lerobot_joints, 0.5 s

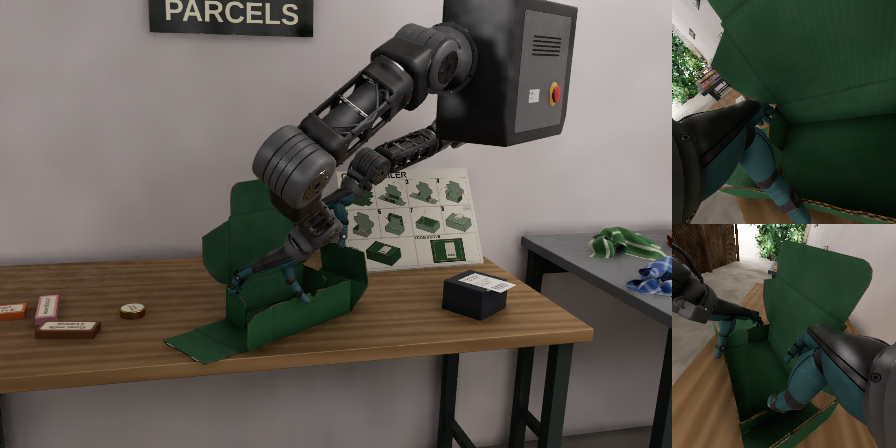R joints 53 30 -95 109 30 -41 65, 369 89 161, -21 31 -93, 79 61 3, 38, tips 15 10 124, 15 83 125, 6 43 74, -10 40 66. L joints 15 63 -70 119 -10 -64 108, 373 273 73, 10 -7 -99, -92 -39 -7, 96, tips 15 32 111, 21 -125 111, 4 -124 113, -13 -126 109. Torso joints 499. Base. Camera -553 1281 597, 58 -78 -25, -80 -60 3
{"right_j1.pos": 53.0, "right_j2.pos": 30.2, "right_j3.pos": -94.5, "right_j4.pos": 109.4, "right_j5.pos": 29.6, "right_j6.pos": -40.7, "right_j7.pos": 65.1, "right_grip.pos": 40, "right_thumb_x.pos": 15.0, "right_thumb_y.pos": 10.2, "right_thumb_z.pos": 124.1, "right_index_x.pos": 14.6, "right_index_y.pos": 83.2, "right_index_z.pos": 125.2, "right_middle_x.pos": 6.5, "right_middle_y.pos": 43.4, "right_middle_z.pos": 74.0, "right_ring_x.pos": -10.0, "right_ring_y.pos": 40.4, "right_ring_z.pos": 65.8, "left_j1.pos": 14.7, "left_j2.pos": 63.2, "left_j3.pos": -70.1, "left_j4.pos": 119.3, "left_j5.pos": -9.7, "left_j6.pos": -64.4, "left_j7.pos": 107.7, "left_grip.pos": 100, "left_thumb_x.pos": 14.6, "left_thumb_y.pos": 31.7, "left_thumb_z.pos": 111.2, "left_index_x.pos": 21.2, "left_index_y.pos": -125.2, "left_index_z.pos": 111.3, "left_middle_x.pos": 4.0, "left_middle_y.pos": -124.0, "left_middle_z.pos": 112.7, "left_ring_x.pos": -12.6, "left_ring_y.pos": -126.1, "left_ring_z.pos": 108.8, "t1.pos": 498.8, "forward.pos": 0.0, "left.pos": 0.0, "turn_left.pos": 0.0}

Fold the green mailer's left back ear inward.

{"right_j1.pos": 57.7, "right_j2.pos": 43.0, "right_j3.pos": -105.4, "right_j4.pos": 109.3, "right_j5.pos": 24.6, "right_j6.pos": -4.2, "right_j7.pos": 47.6, "right_grip.pos": 40, "right_thumb_x.pos": 15.1, "right_thumb_y.pos": 10.1, "right_thumb_z.pos": 124.1, "right_index_x.pos": 14.6, "right_index_y.pos": 83.2, "right_index_z.pos": 125.2, "right_middle_x.pos": 6.5, "right_middle_y.pos": 43.4, "right_middle_z.pos": 74.1, "right_ring_x.pos": -10.0, "right_ring_y.pos": 40.4, "right_ring_z.pos": 65.9, "left_j1.pos": 14.9, "left_j2.pos": 61.6, "left_j3.pos": -69.8, "left_j4.pos": 118.4, "left_j5.pos": -8.0, "left_j6.pos": -66.3, "left_j7.pos": 108.0, "left_grip.pos": 100, "left_thumb_x.pos": 17.0, "left_thumb_y.pos": 30.5, "left_thumb_z.pos": 112.0, "left_index_x.pos": 21.1, "left_index_y.pos": -125.4, "left_index_z.pos": 111.2, "left_middle_x.pos": 4.0, "left_middle_y.pos": -119.8, "left_middle_z.pos": 116.0, "left_ring_x.pos": -12.7, "left_ring_y.pos": -126.0, "left_ring_z.pos": 108.9, "t1.pos": 499.2, "forward.pos": 0.0, "left.pos": -0.1, "turn_left.pos": 0.0}
